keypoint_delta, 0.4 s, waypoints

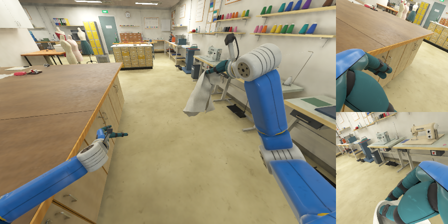R 186 150 508, -59 48 65, 74 0 67, 0, tips 17 41 124, 17 55 125, 6 45 63. L -271 434 422, 38 50 78, 90 0 -44, 96, tips 15 12 123, 21 -106 124, 4 -106 125. Base. Head 0 36. Camera 1403, 0 59 81, 100 0 0

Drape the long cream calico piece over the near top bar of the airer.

R501500500t500512496i502485494m500500500 L501500500 B633505506
